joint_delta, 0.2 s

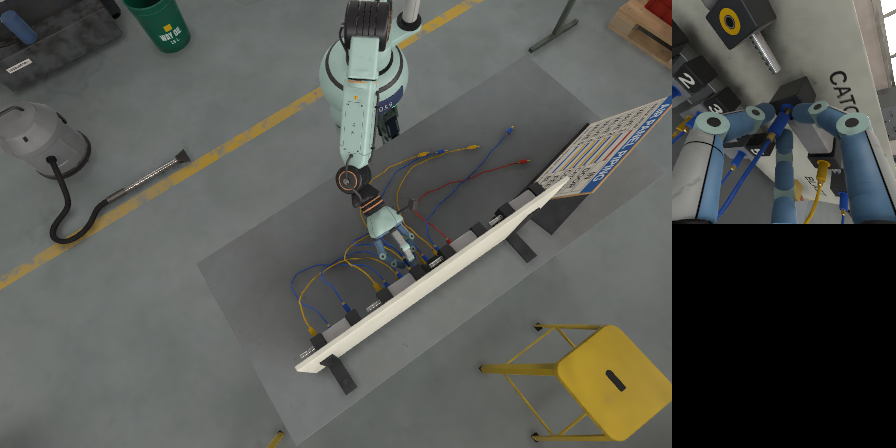R joints 40 41 89 -70 -42 110, 655 -361 1096, 92 1 -38, 20 -87 45, 21, tips 0 -18 147, 16 9 146, -16 10 147. Torso joints 314. Base. Camera 835 -601 2083, -35 14 -93, 55 83 -8

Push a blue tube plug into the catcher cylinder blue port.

R510528523609406387499t500500500i500500500m500500500
